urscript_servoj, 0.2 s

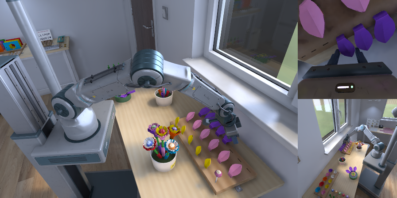R joints 19 59 25 81 -33 23 24, 752 -21 31, 40 9 -91, 7 99 13, 51. Torso joints 520. Base. Camera 410 -601 704, -4 81 -59, 100 -1 -9
servoj([0.3399, 1.0332, 0.4421, 1.4072, -0.5811, 0.3973, 0.4178])
rq_move(138)
set_torso([0.520])
set_base([0.000, 0.000, 0.0000])

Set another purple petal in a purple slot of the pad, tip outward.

servoj([0.3410, 1.0329, 0.4425, 1.4072, -0.5811, 0.3972, 0.4173])
set_base([0.000, 0.000, -0.0002])
